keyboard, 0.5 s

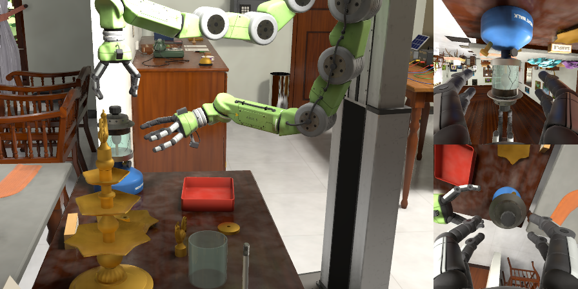R -289 328 1518, 0 100 0, -93 0 -37, 82, tips 18 -49 147, 18 49 147, -18 49 147, -18 -49 147. L -197 474 1549, -90 31 -30, 32 0 -95, 114, tips 18 65 147, 18 -65 147, -18 -65 147, -18 65 147. Base. Camera 633, 0 30 95, 100 -1 0

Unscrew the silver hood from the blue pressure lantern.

R> a5 f41 s1 e8 x5 thumb 0 1 0 index 0 -2 0 middle 0 -2 0 ring 0 2 0 L> a58 f21 s20 i1 e4 l3 x32 thumb 0 -8 1 index 0 14 1 middle 0 13 1 ring 0 -14 1
